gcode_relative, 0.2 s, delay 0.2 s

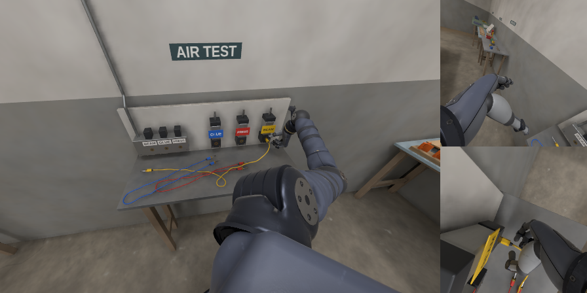R 145 -790 94, 79 13 -60, -51 -39 -77, 13, tips 17 27 107, 17 67 108, 6 43 74, -10 40 64, -21 39 57. L 552 76 358, 48 -73 -50, -84 -54 -2, 96, tips 15 12 123, 21 -106 124, 4 -106 125, -13 -107 122, -28 -104 102. Base. Head -63 40. Camera 89 -76 609, 35 -68 -64, -89 -46 0

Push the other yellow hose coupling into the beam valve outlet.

T1 G91 G1 X41.4 Y30.6 Z18.8 A-5.2 B1.3 C7.7 S12.5
T1 M100 (little) -0.6 -0.1 1.9
